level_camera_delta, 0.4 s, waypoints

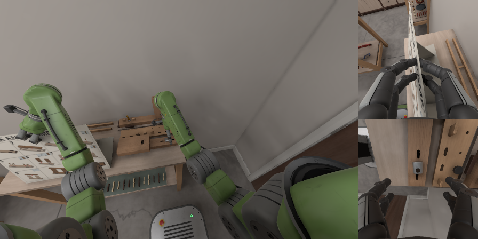R -45 592 413, 7 100 2, -26 0 97, 114, tips 18 -65 147, 18 65 147, -18 65 146, -18 -65 147. L -611 430 281, -68 72 -13, -3 15 99, 0, tips 18 3 145, 18 -9 145, -18 -8 145, -18 4 145. Base. Camera 1558, 0 75 66, 100 0 0

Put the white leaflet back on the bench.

R500500500500500500499t500500500i500500500m500500500r500500500 L492519543491509495500t500474483i499537474m499537473r500469479 B500500500
